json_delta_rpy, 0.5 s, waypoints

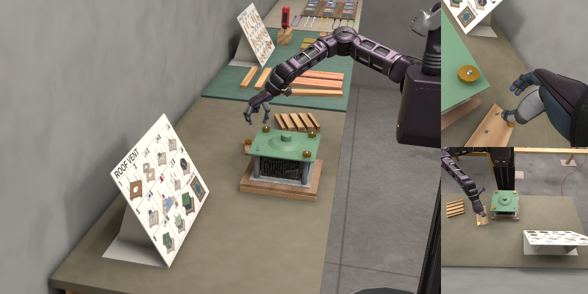R 603 -93 142, 0 1 -100, 93 37 0, 39, tips 12 13 104, 20 65 105, 5 65 105, -8 34 55, -18 33 50. Base. Camera 264 1825 951, 22 -88 -43, -97 -25 2

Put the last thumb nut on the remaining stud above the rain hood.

{"arm": {"position": {"x": 41.4, "y": -68.4, "z": -73.1}, "rotation": {"roll": -0.3, "pitch": -0.2, "yaw": 20.5}, "thumb": {"thumb_x": 0.0, "thumb_y": -0.2, "thumb_z": 0.0}, "index": {"index_x": 0.0, "index_y": 0.6, "index_z": -0.1}, "middle": {"middle_x": -0.6, "middle_y": 0.7, "middle_z": -0.1}, "ring": {"ring_x": 0.0, "ring_y": 0.0, "ring_z": 0.1}, "little": {"little_x": 0.6, "little_y": -0.1, "little_z": -0.6}}}
